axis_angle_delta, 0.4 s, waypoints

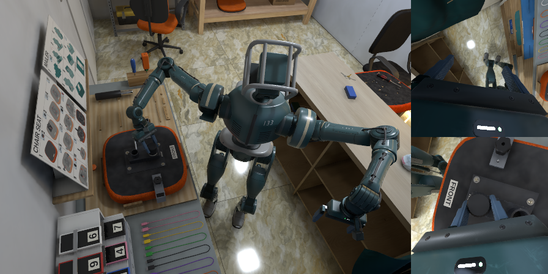R 233 -449 161, 22 46 -86, 90 -43 0, 46. L 447 369 384, 0 0 -100, 0 -100 0, 110. Base. Camera 931 -11 1277, -61 -14 -78, -31 95 7

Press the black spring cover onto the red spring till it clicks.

right position: 0.1 -0.1 -0.3; rotation: -0.45 0.87 0.21 0.8; gripper: 3.6
left position: 0.2 -0.3 0.1; rotation: 0.82 0.57 -0.02 0.2
